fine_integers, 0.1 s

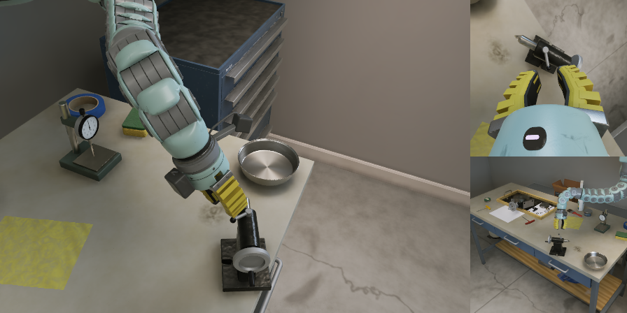R 691 -256 184, 38 18 -91, 85 -45 27, 28. Camera 850 -640 643, -27 70 -66, 92 40 5
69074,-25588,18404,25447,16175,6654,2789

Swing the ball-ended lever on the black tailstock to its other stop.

69275,-25496,17940,25444,16167,6657,2633
